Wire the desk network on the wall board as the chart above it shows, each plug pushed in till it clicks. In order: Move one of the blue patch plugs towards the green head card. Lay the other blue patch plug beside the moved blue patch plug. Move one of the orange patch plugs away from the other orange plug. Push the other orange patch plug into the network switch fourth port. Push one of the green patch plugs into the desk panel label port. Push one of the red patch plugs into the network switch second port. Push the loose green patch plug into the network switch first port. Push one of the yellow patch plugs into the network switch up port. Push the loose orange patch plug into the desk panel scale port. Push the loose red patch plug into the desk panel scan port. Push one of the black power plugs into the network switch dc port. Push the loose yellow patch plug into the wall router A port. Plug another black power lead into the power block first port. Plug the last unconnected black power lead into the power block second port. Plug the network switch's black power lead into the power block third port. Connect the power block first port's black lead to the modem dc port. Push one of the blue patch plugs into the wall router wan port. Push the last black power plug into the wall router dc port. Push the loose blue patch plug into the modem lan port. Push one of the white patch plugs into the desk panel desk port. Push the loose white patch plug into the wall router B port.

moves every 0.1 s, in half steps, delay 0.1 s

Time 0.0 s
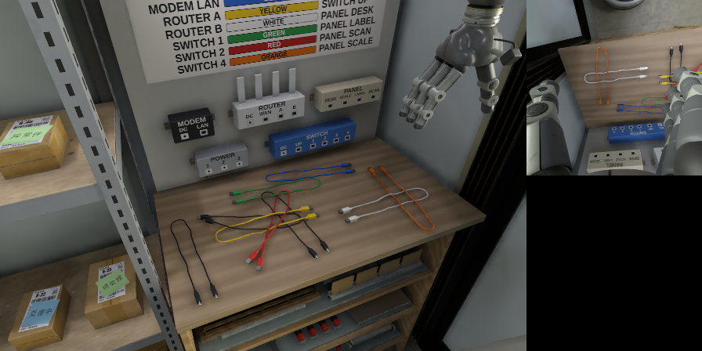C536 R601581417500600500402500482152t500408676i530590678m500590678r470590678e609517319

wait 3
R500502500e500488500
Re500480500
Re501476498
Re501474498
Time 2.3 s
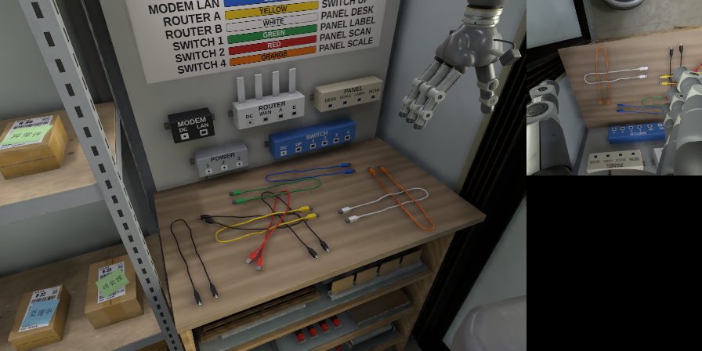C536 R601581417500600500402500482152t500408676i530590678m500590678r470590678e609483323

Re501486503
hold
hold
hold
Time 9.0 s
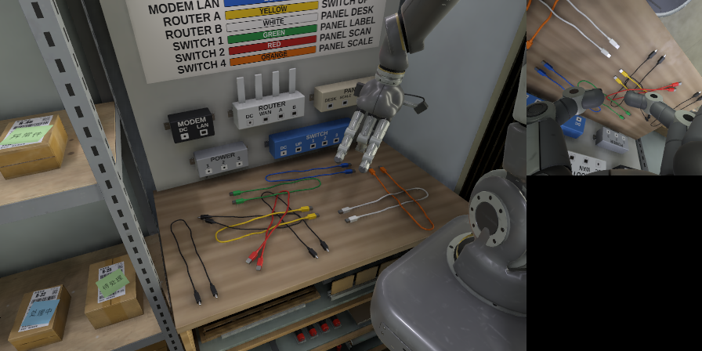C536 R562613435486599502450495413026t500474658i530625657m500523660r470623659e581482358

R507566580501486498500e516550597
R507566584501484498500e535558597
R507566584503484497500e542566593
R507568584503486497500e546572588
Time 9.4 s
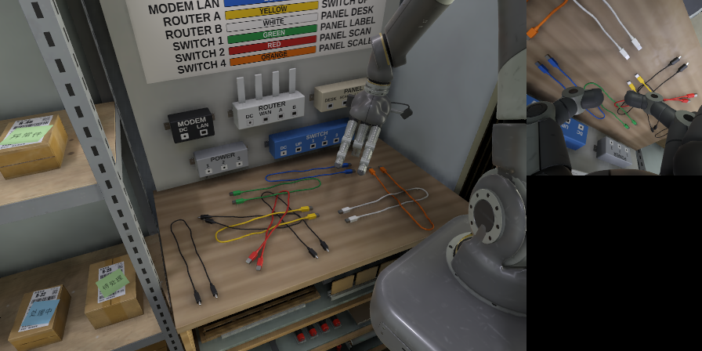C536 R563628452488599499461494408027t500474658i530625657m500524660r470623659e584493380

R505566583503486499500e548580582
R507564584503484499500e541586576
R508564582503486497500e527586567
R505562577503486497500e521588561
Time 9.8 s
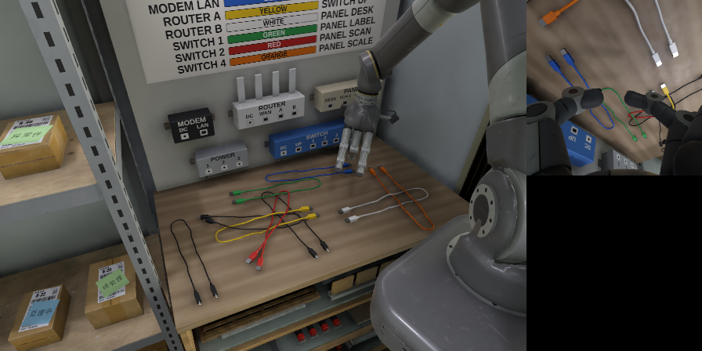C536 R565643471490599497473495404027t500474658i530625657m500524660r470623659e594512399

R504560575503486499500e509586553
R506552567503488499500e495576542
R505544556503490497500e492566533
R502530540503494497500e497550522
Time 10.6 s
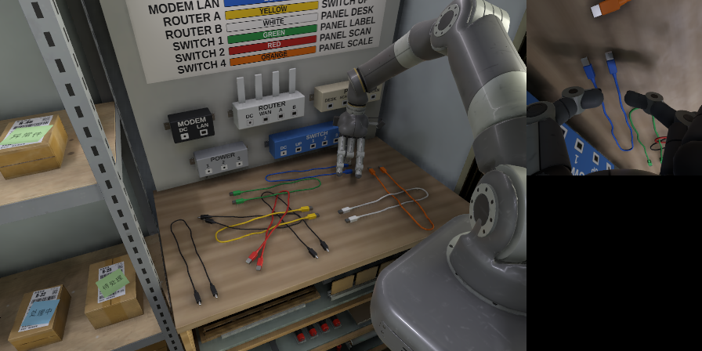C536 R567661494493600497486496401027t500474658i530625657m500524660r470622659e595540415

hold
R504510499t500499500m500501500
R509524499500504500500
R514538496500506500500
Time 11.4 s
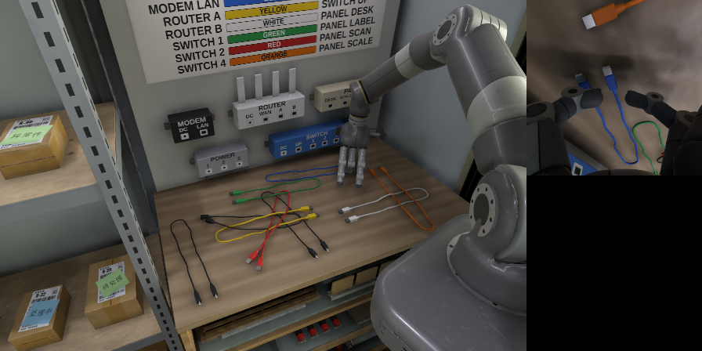C536 R570671493492600498482497402028t500473658i530625657m500525660r470622659e597544417

hold
hold
R500500500
hold
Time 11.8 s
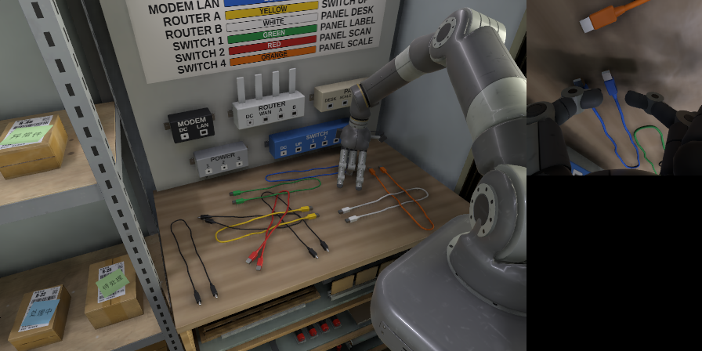C536 R570673493492600498481497402028t500473658i530625657m500525660r470622659e597545417

R500504500
R500506500
R500506500
R500504500
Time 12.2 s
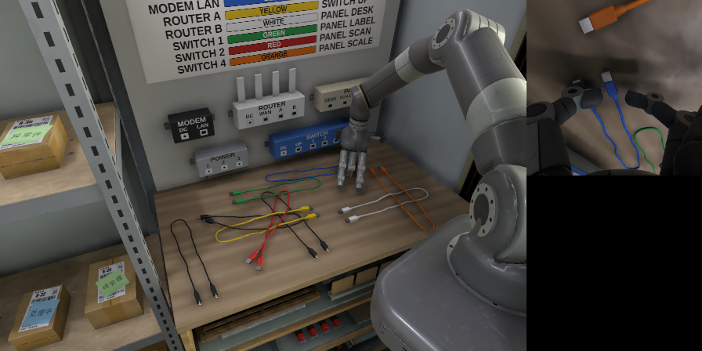C536 R570674493492600498481497402028t500473658i530625657m500525660r470622659e597546417

R500504500
R500506500
R500506500
R501504498
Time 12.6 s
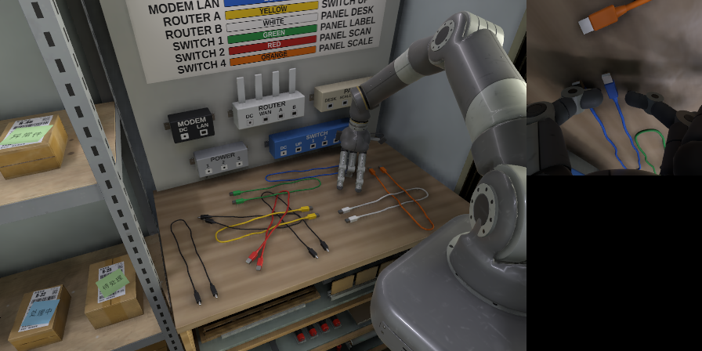C536 R570675493492600498482497402028t500473658i530625657m500525660r470622659e597547417

R498502493
R497502489
R497502489
R499502489
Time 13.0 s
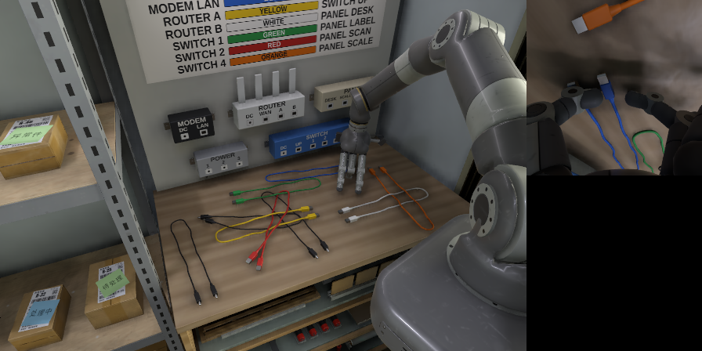C536 R570675491492600498482497402028t500473658i530625657m500525660r470622659e597546417

R499500489
R497500489
R497500489
R497502489
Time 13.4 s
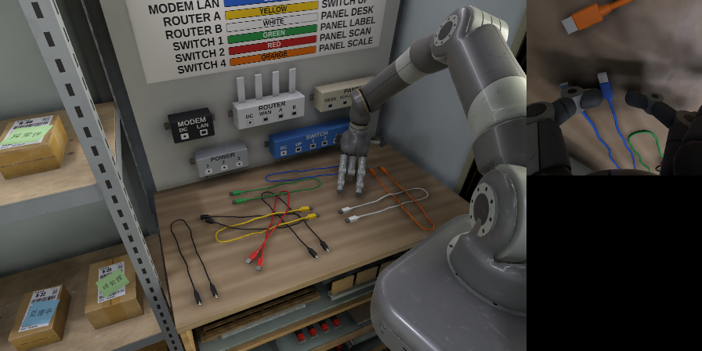C536 R569675489492600498482497402028t500473658i530625657m500525660r470622659e597544417

R499502491
R499504489
R497504489
R497504491
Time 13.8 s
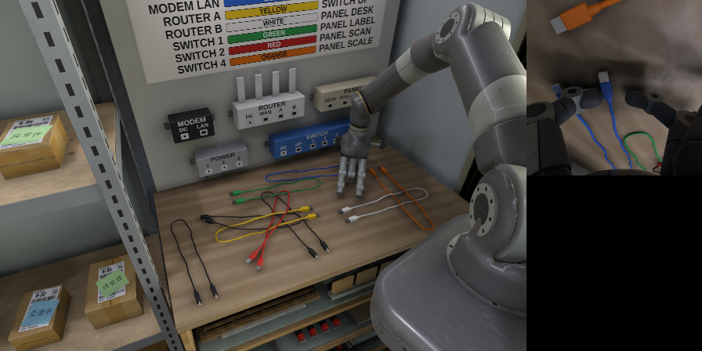C536 R569676486492600498481497402028t500473658i530625657m500525660r470622659e598543416

hold
R500502500
R500504506
R501506509
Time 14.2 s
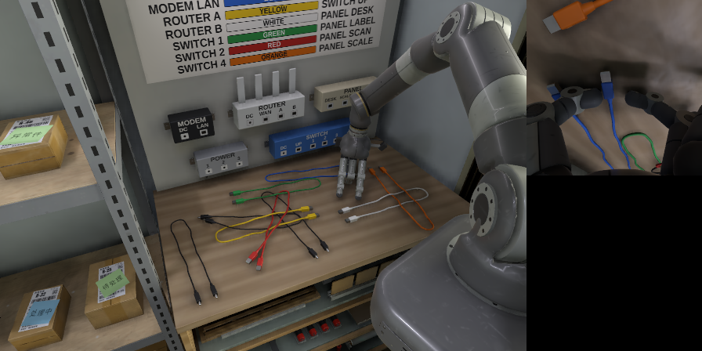C536 R569677486492600498481497402028t500473658i530625657m500525660r470622659e598543416

R503506509
R501506509
R500500500
hold
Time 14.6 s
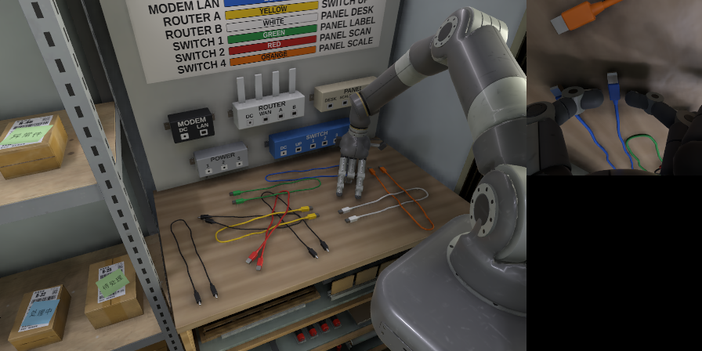C536 R569677488492600499481497402027t500474657i530625657m500524660r470622659e597545417

R500500500
hold
hold
hold
R504500501t500503500m500497500r500502498
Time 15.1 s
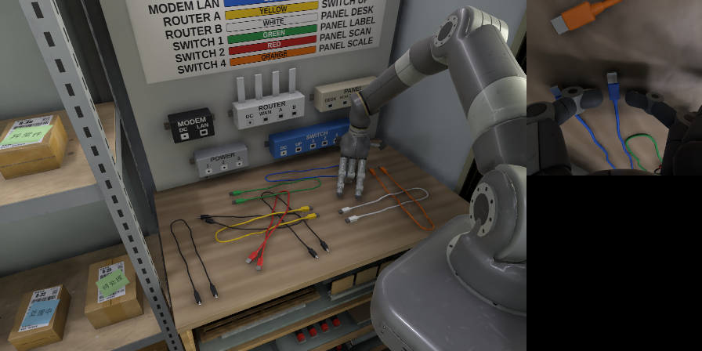C536 R569677487492600498482497402028t500473658i530625657m500525660r470622659e597545417

R508500500t500505500m500495500
Rm500495500
R503498499t500504500m500495500
R500492500t500503500m500495500
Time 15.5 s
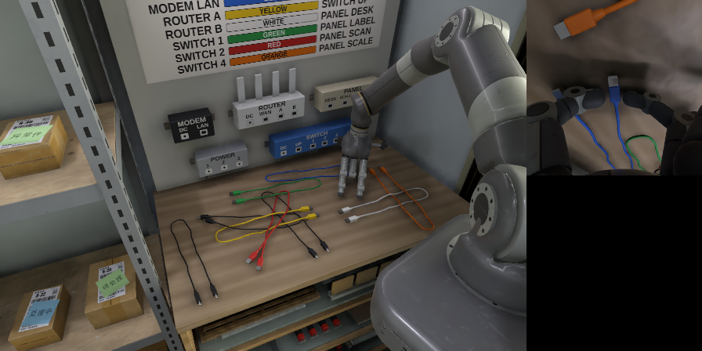C536 R570677488492600498482497402020t500477658i530625657m500521660r470622660e598545416

R500482500t500503500m500495500
R498466499t500503500m500495500
R498454499t500504500m500495500
R500456500t500504500m500495500
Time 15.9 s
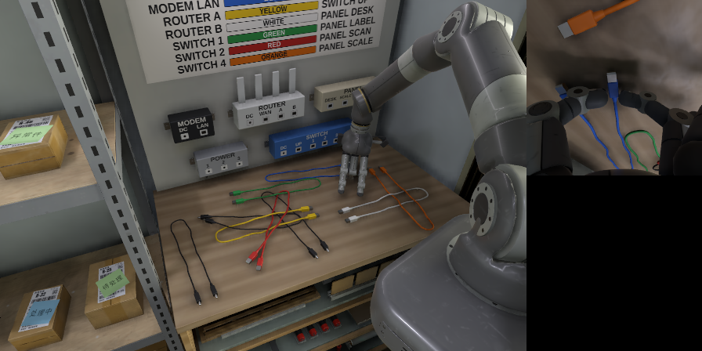C536 R570673487492600498481497402012t500480658i530625657m500515660r470621660e598542415

R502468501t500504500m500495500
R502484501t500504500m500495500
Rt500505500m500496500
Rt500505500
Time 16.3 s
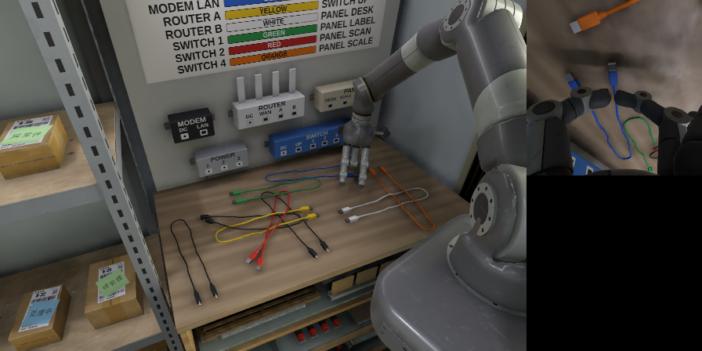C536 R570666487492600498481497402002t500484658i530625657m500509660r470621660e599537414

Rt500505499
Rt500497499m500506499r500504496
Rt500489499m500514499
hold
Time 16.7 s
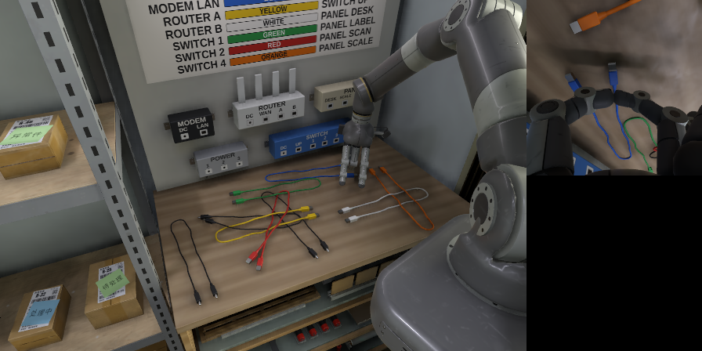C536 R570666488492600498481497402000t500487658i530625657m500509660r470622660e599537414

Rr500503497
Rt500496500
hold
Rr500503497
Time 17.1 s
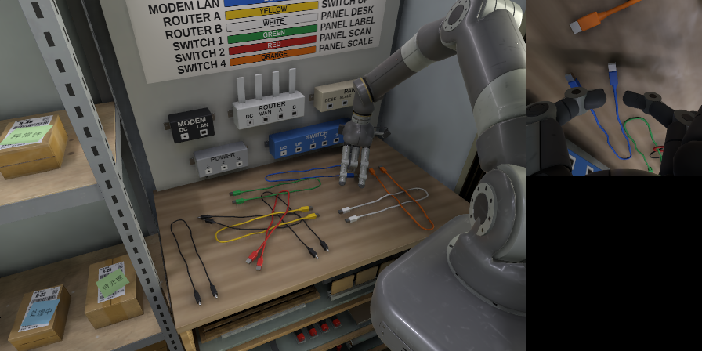C536 R570666488492600498482497402022t500477657i530625657m500522660r470620661e599537414

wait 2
R501508498498500499500r500503497
R501520498496498501500
R501534498493496502500r500503497
R501542498493496502500r500503497
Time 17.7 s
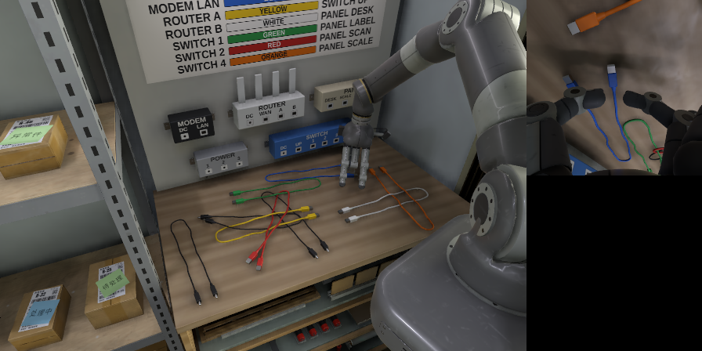C536 R570668487492600497482495402022t500476658i530625657m500522660r470619662e599539414

R501538498496498501500r500506494
R501528498498498499500
R500518500
R500510500
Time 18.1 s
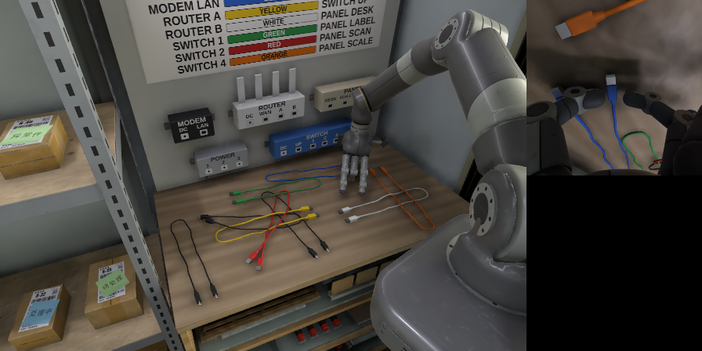C536 R571676487492599492485491402022t500476658i530625657m500522660r470618663e598547417

hold
hold
Rt500504501m500495501
hold
Rm500495500
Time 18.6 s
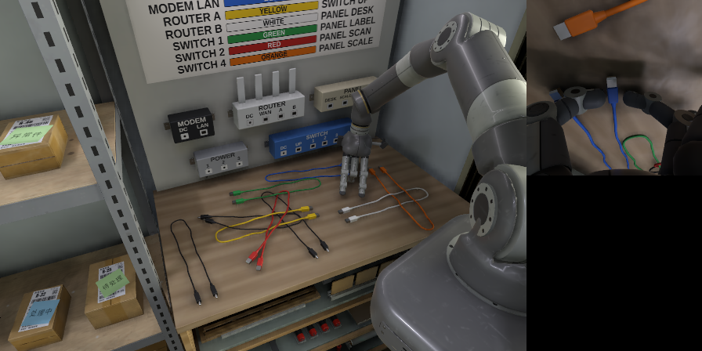C536 R571677487492599493485492402021t500477657i530625657m500521660r470619662e598547417

Rt500503500m500494499
Rt500503500m500494499
Rt500499500m500498500
Rt500506497i500497503m500489494r500504496
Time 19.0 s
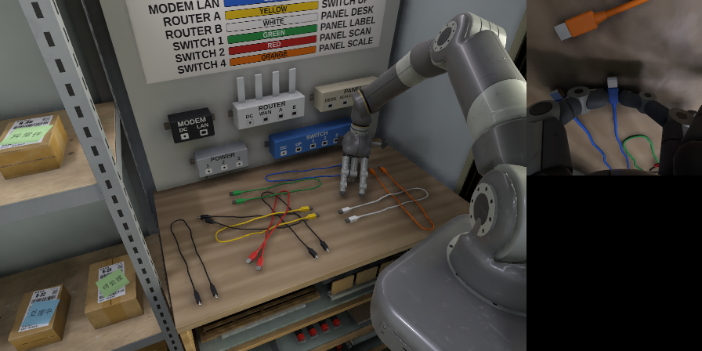C536 R571677487492599493485492402011t500481658i530625657m500515660r470619662e598547417

Rt500513492i500493506m500478485r500501499
Rt500519487i500493506m500470477r500497502
Rt500518488i500492506m500472479r500495504
R500496500t500520489i500492506m500470480r500495504
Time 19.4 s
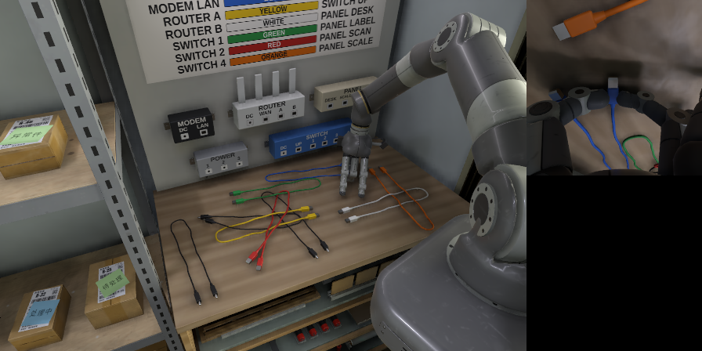C536 R571677487492599493485491402008t500482656i530619662m500513659r470616665e598548417

R500488500i500492506r500497502
R500474500i500492505r500498501
R500458500i500492505m500470478r500498501
R500452500i500492505r500497502
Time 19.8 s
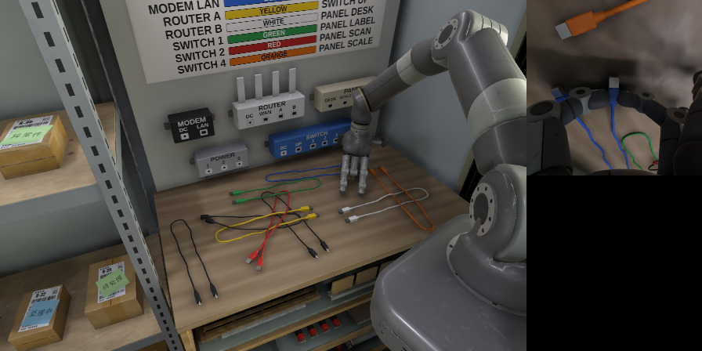C536 R571675487492599493485491402007t500483657i530610668m500513660r470609669e598546417

R500462500i500492505r500495503
R500476500
hold
Rr500497501
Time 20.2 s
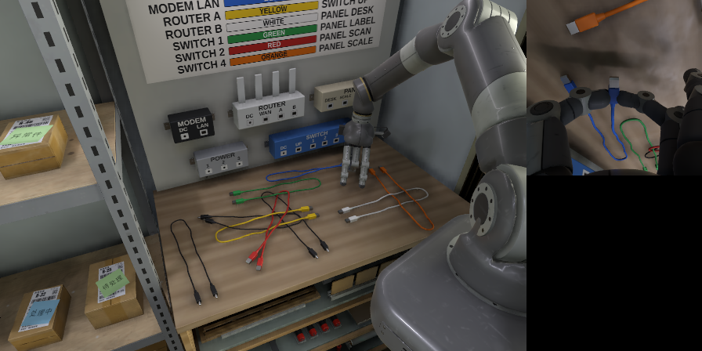C536 R571666487492599493485492402007t500483657i530601674m500513659r470605672e599540415

hold
Ri500499500r500497501
R500494494498502499500r500495502
R502486482498504499500
R507474464500510500500i500497501r500495502
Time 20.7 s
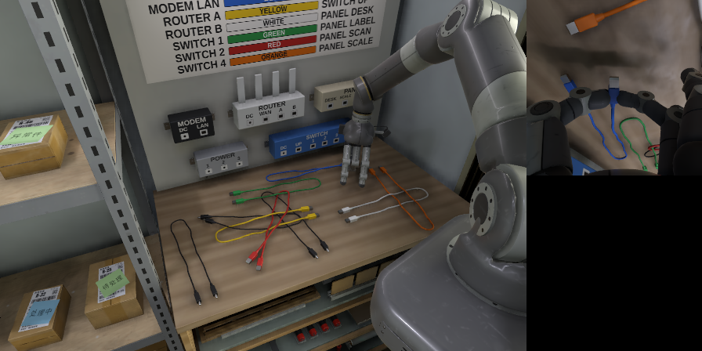C536 R571666486492599492484491402007t500483657i530599675m500513659r470600674e599539415

R512460443498516499500
R514446429498520499500
R515440419496522501500
R517444411496524501500
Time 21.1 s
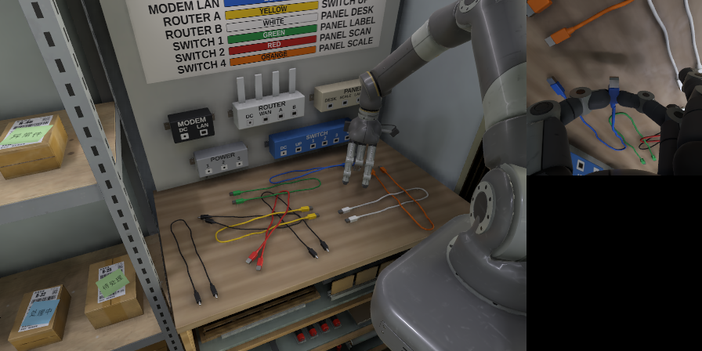C536 R573657475492599493473491404007t500483657i530596676m500513659r470595676e602525407

R516458409496524501500
R517480407494524500500
R517506405494526500500
R518524401496528501500
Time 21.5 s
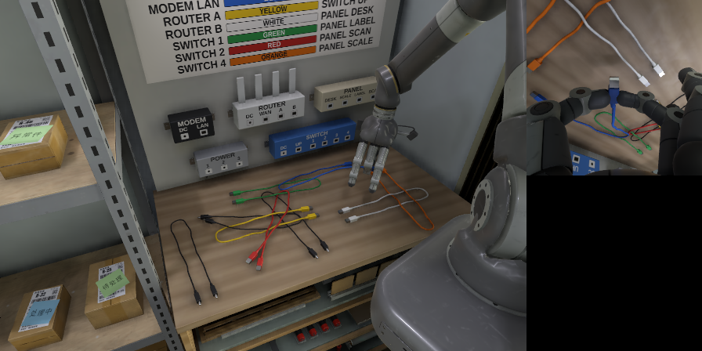C536 R576648454490599492455489411007t500483657i530596676m500513659r470595676e604509394

R518534401496528501500
R518538401496526501500
R518540401496526501500
R517542411496524501500
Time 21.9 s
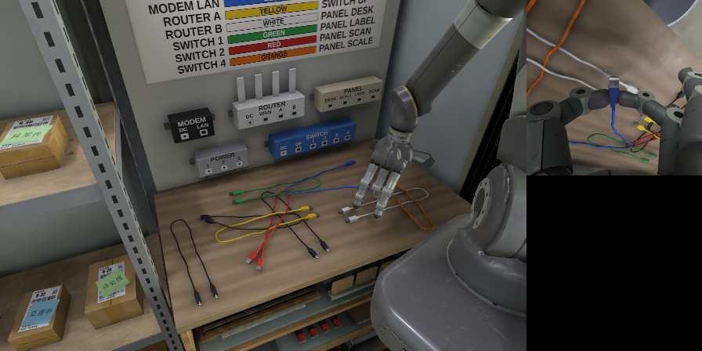C536 R580655432488599492437486423007t500483657i530596676m500513659r470595676e606503388

R514546427496520501500
R507552450497514501500
R505556472
R502550488498502499500
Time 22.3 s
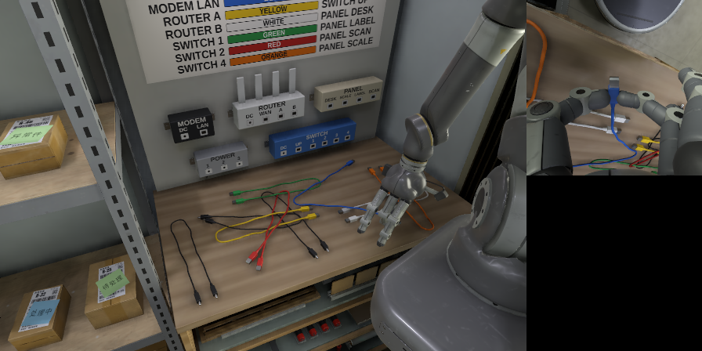C536 R583666416486599492426484434007t500483657i530596676m500513659r470595676e608505390

R501540498
R500526500
R500514500
hold
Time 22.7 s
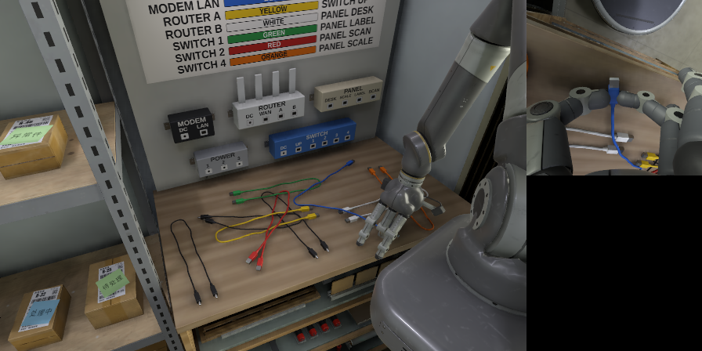C536 R583675414486599491426484435007t500483657i530596676m500513659r470595676e608512396

R500502500
hold
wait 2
Rt500510494i500499500m500483490
Rt500500499i500499500m500499500
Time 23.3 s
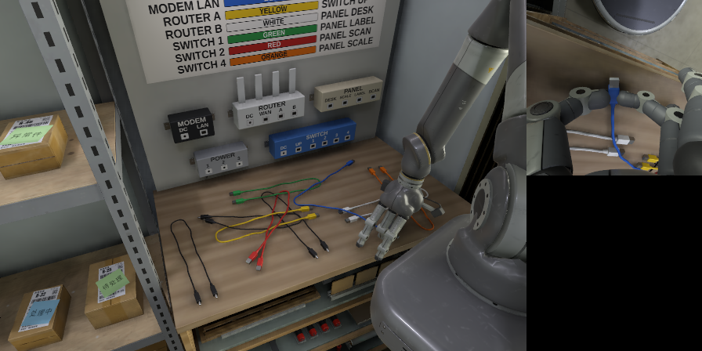C536 R584676414486599491426484435007t500483657i530596676m500513659r470595676e608513397

Rt500498500i500501500m500501500
Rt500497500i500501500m500502500
Rt500497500m500503499
Rt500492500i500508496m500508499r500508496
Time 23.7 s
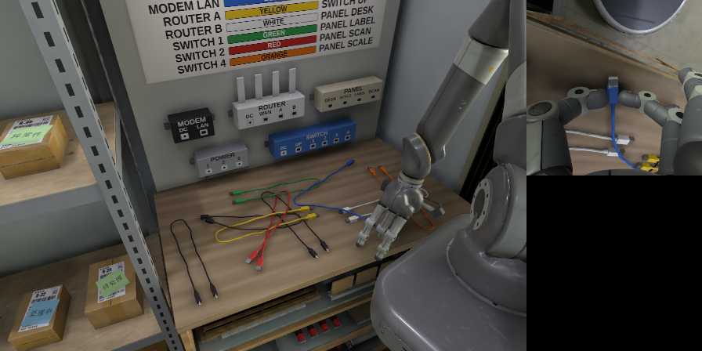C536 R584676414486599491426484435012t500480657i530596676m500515660r470595676e608513397

Ri500517490m500508500r500516491
Rt500496501i500520488r500517491
Ri500516489r500516490
Ri500512490r500513491
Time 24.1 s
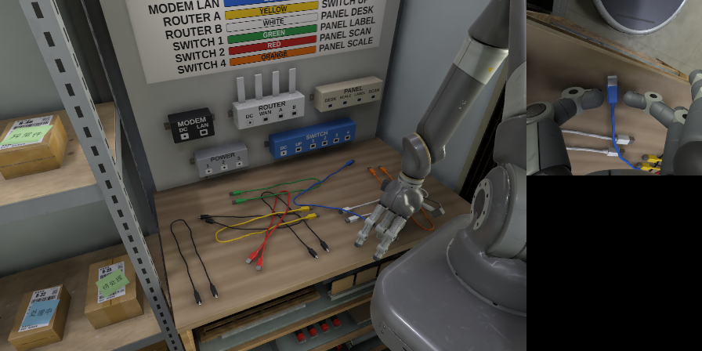C536 R584676414486599491426484435026t500474657i530611668m500523660r470609669e608513397

R500494500i500508493r500511491
R500484500i500506495
R500470500
R500456500500502500500r500502498
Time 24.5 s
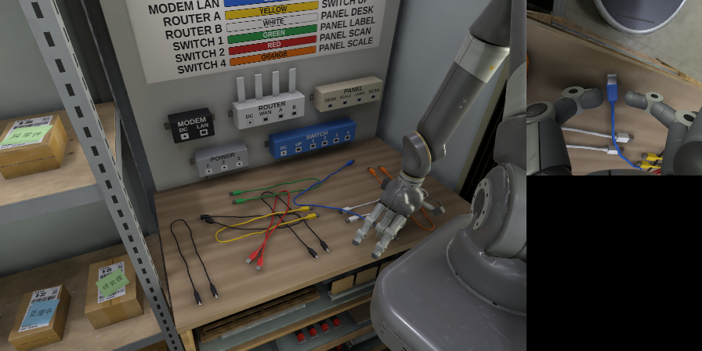C536 R584674415486599492426484435026t500474658i530623658m500524660r470622659e608512396

R499448504500508500500
R498450512500518500500
R497460524498534499500
R496472534497548497500
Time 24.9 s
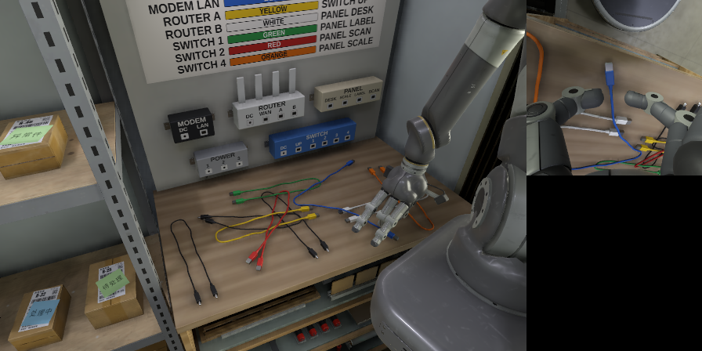C536 R583664416486599493421484441026t500474658i530624657m500524660r470624657e608504388

R493480542495556496500
R495486544494560498500e467494504
R495486544496564499500e465496506
R494486546497564497500e469496505
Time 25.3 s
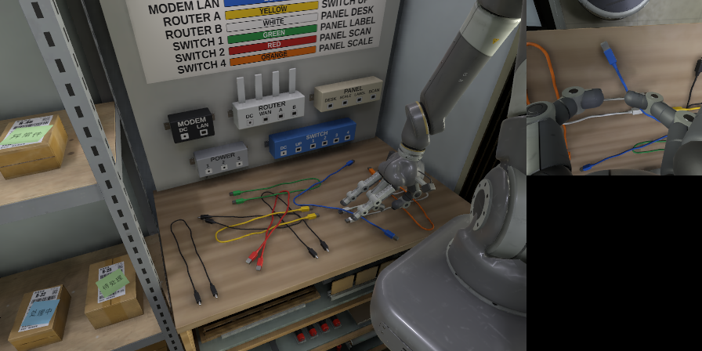C536 R582659425485599496403485479026t500474658i530624657m500524660r470624657e602501387

R495486544494564498500e470500508
R495488544494562500500
R494492546496562501500
R494496546496564501500
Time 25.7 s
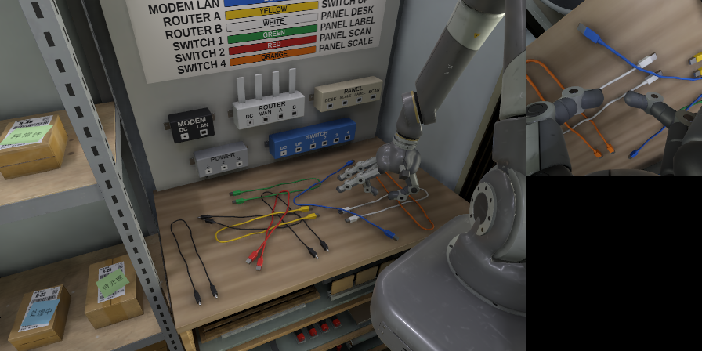C536 R581656435485599499405486529026t500474658i530624657m500524660r470624657e595501388

R495498544496564501500
R495498544496562501500
R495500544495562503500
R495500544497564503500
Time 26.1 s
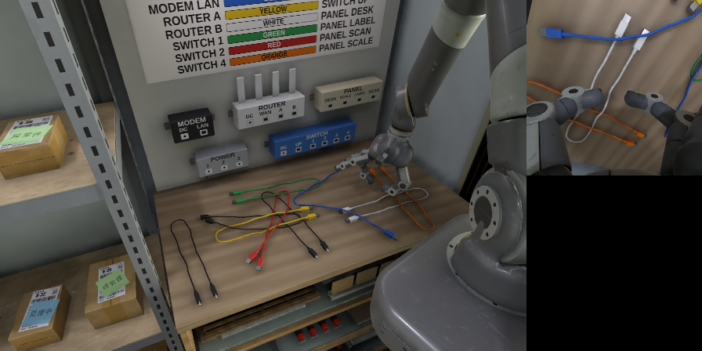C536 R580655445485599502432488572026t500474658i530624657m500524660r470624657e589503392

R496500545497564503500
R495500544497562503500
R495498544499562504500
R495498544499564504500
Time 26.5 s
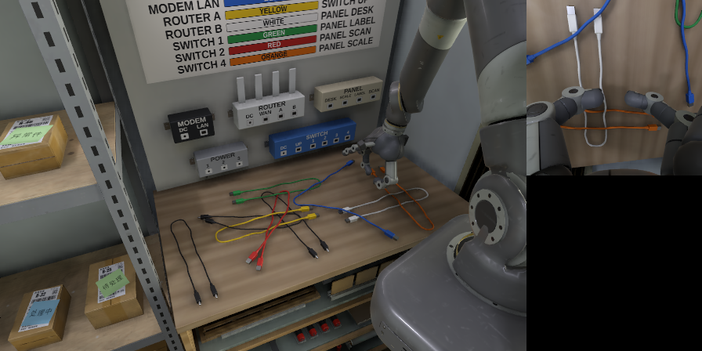C536 R579655455485599507475490596026t500474658i530624657m500524660r470624657e582506395

R495500544498564506500
R494500546500562506500
R495500544501562504500
R495500542501564504500
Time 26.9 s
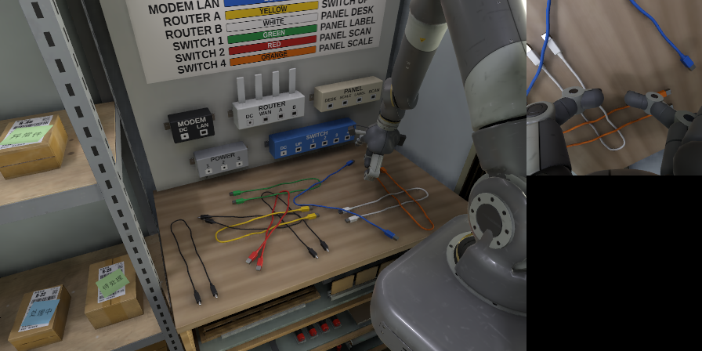C536 R577655466485598512525492596026t500474658i530624657m500524660r470624657e575509398

R495500544503564505500
R495500544503564505500
R495500544503564503500
R493502544505564504500
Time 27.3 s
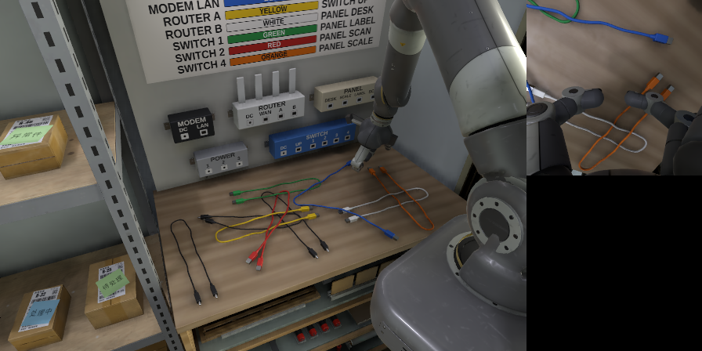C536 R576655476490598519569493572026t500474658i530624657m500524660r470624657e566513400

R493506544505564504500
R495510544505564504500
R493512544506562502500
R493512544506564500500
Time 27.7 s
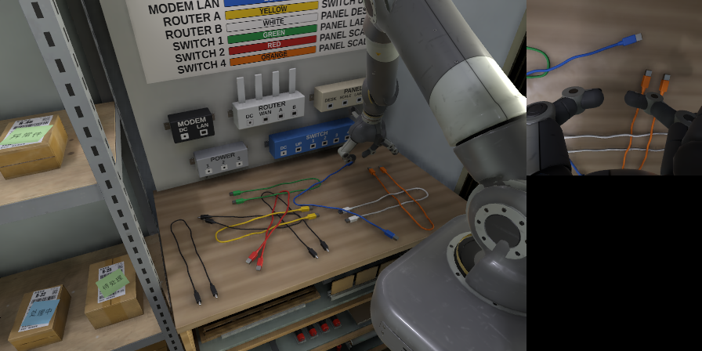C536 R575656486498597525596495529026t500474658i530624657m500524660r470624657e553521401

R493512544506564500500
R495512544506564500500
R495512542506560500500
R494512540506556500500
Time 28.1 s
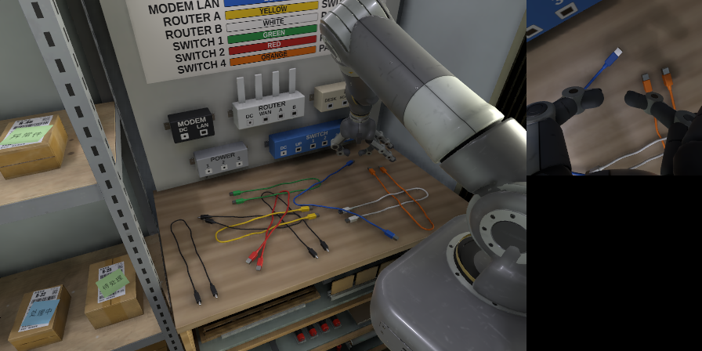C536 R574659496510596526598496479026t500474658i530624657m500524660r470624657e537536402

R494510532504544499500
R498506520504530499500
R499504510503518499500
hold
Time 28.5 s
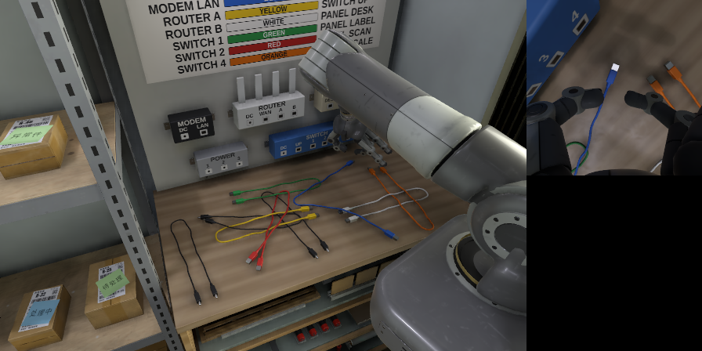C536 R573661503519595524584497447026t500474658i530624657m500524660r470624657e530550403

R499500502
hold
hold
hold
R503512503499498497500
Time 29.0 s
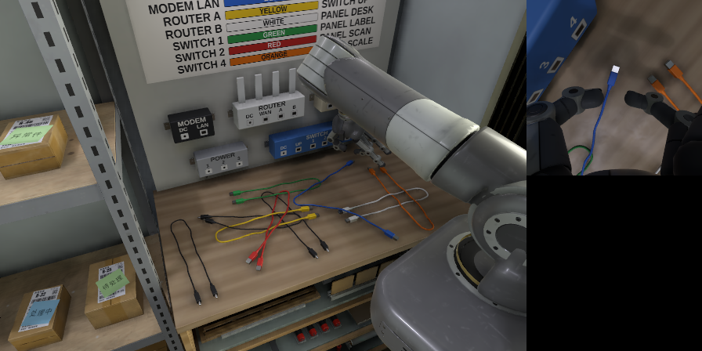C536 R573661504520595524583496444026t500474658i530624657m500524660r470624657e530552404

R506526508497496495500
R508544513495494494500
R507554517496494492500
R505552510497496495500
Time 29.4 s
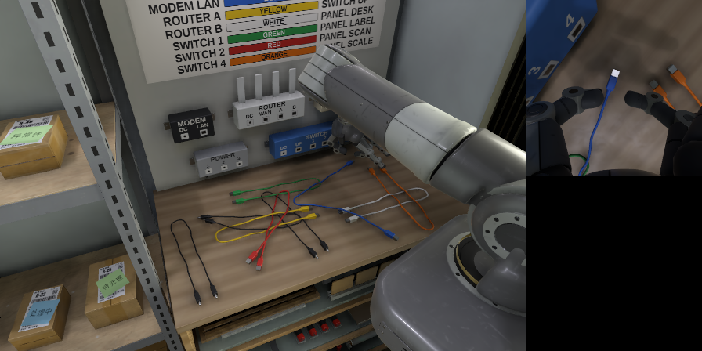C536 R574667505522595522584493447026t500474658i530624657m500524660r470624657e531558406

R503540505499498497500
R500524500
R501512498
R508504494
